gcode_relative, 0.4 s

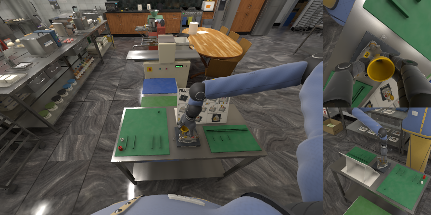R 555 -179 104, 8 4 -100, 86 50 9, 10, tips 0 -16 174, 15 16 176, -15 17 177. Base. Camera 131 -8 807, 68 -2 -73, -3 -100 0

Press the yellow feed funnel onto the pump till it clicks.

G91 G1 X0.9 Y0.2 Z12.3 A0.0 B0.0 C0.0 S0.0
